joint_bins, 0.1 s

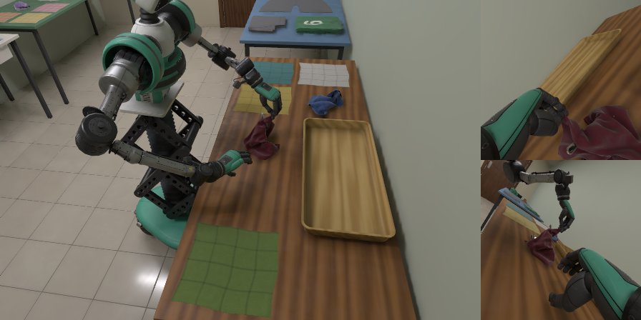R joints -17 80 -17 105 -10 35 61, 382 -264 851, 28 46 -85, 45 72 53, 49, tips 15 15 124, 21 79 126, 4 79 126, -13 80 122, -27 82 109. L joints 43 26 -57 113 17 -78 45, 482 -12 927, 13 -4 -99, -93 33 -14, 0, tips 16 -57 117, 25 -59 126, 4 -52 124, -12 -50 121, -28 -52 110. Torso joints 295. Base. Camera 566 -1150 1680, -14 74 -66, 99 16 -3

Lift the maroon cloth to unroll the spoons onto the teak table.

128 128 128 128 128 128 128 130 128 128 128 128 128 128 128 128 128 128 128 128 128 128 128 128 128 128 128 128 128 128 0 128 128 128 128 128 128 128 128 128 128 128 128 128 128 128 128 128 128 128
